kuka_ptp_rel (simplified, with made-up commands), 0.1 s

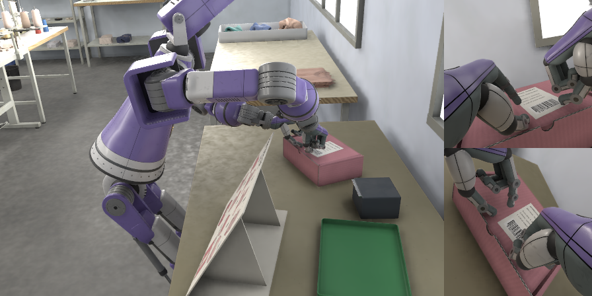R joints 125 24 -126 101 68 -30 43, 502 6 886, -4 -6 -100, 65 76 -7, 0, tips 26 61 107, 21 42 63, 6 40 64, -10 38 59. L joints 34 43 -45 126 -24 -52 92, 490 98 897, 55 -38 -75, -84 -23 -50, 10, tips 17 -31 123, 15 -66 126, 6 -44 74, -10 -40 66. Torso joints 440. Base. Camera 246 -1370 1579, -3 90 -43, 100 1 -5

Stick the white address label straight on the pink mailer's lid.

R: PTP_REL {A1 -1.23, A2 1.49, A3 1.16, A4 -1.88, A5 7.25, A6 0.90, A7 -11.80}
L: PTP_REL {A1 -0.03, A2 0.04, A3 0.03, A4 -0.01, A5 0.00, A6 0.05, A7 0.05}
L: GRIP(44.3)
L: SET_thumb({thumb_x 0.0, thumb_y 1.0, thumb_z 0.0})
